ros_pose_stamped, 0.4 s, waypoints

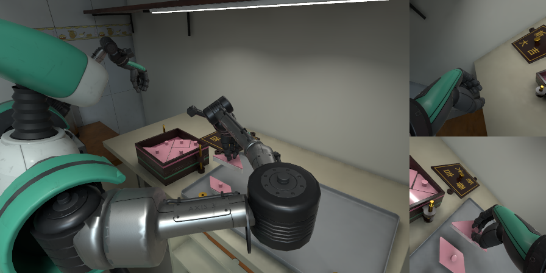R 549 -91 113, 0 0 -100, 98 22 0, 6, tips 15 35 124, 23 57 125, 6 54 125, -10 40 59, -21 40 54. L 529 429 245, 1 -1 -100, -99 -17 -1, 18, tips 15 -30 124, 21 -63 125, 4 -63 125, -12 -64 121, -28 -65 109. Base. Camera 37 -533 529, 59 66 -46, 73 -68 -3
right_pose: {position: {x: 0.5486, y: -0.0909, z: 0.1126}, orientation: {x: 0.625, y: 0.781, z: -0.002, w: 0.001}}
right_gripper: {position: 0.0058}
right_thumb: {thumb_x: 0.0152, thumb_y: 0.0348, thumb_z: 0.1237}
right_index: {index_x: 0.0234, index_y: 0.0570, index_z: 0.1250}
right_middle: {middle_x: 0.0063, middle_y: 0.0541, middle_z: 0.1252}
right_ring: {ring_x: -0.0098, ring_y: 0.0400, ring_z: 0.0592}
right_little: {little_x: -0.0212, little_y: 0.0398, little_z: 0.0538}
left_pose: {position: {x: 0.5286, y: 0.4295, z: 0.2448}, orientation: {x: 0.765, y: -0.644, z: 0.005, w: 0.000}}
left_gripper: {position: 0.0182}
left_thumb: {thumb_x: 0.0152, thumb_y: -0.0300, thumb_z: 0.1244}
left_index: {index_x: 0.0214, index_y: -0.0631, index_z: 0.1253}
left_middle: {middle_x: 0.0040, middle_y: -0.0633, middle_z: 0.1252}
left_ring: {ring_x: -0.0122, ring_y: -0.0639, ring_z: 0.1214}
left_little: {little_x: -0.0276, little_y: -0.0653, little_z: 0.1093}
base: {forward: 0.0000, left: 0.0000, turn_left: 0.000}

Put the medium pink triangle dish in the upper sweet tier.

right_pose: {position: {x: 0.5475, y: -0.0442, z: 0.1817}, orientation: {x: 0.582, y: 0.813, z: -0.005, w: -0.002}}
right_gripper: {position: 0.0000}
right_thumb: {thumb_x: 0.0153, thumb_y: 0.0401, thumb_z: 0.1223}
right_index: {index_x: 0.0232, index_y: 0.0544, index_z: 0.1242}
right_middle: {middle_x: 0.0061, middle_y: 0.0521, middle_z: 0.1239}
right_ring: {ring_x: -0.0098, ring_y: 0.0419, ring_z: 0.0573}
right_little: {little_x: -0.0213, little_y: 0.0410, little_z: 0.0525}
left_pose: {position: {x: 0.5287, y: 0.4295, z: 0.2447}, orientation: {x: 0.765, y: -0.644, z: 0.005, w: 0.000}}
left_thumb: {thumb_x: 0.0150, thumb_y: -0.0292, thumb_z: 0.1240}
left_index: {index_x: 0.0214, index_y: -0.0629, index_z: 0.1252}
left_ring: {ring_x: -0.0121, ring_y: -0.0633, ring_z: 0.1214}
left_little: {little_x: -0.0276, little_y: -0.0650, little_z: 0.1093}
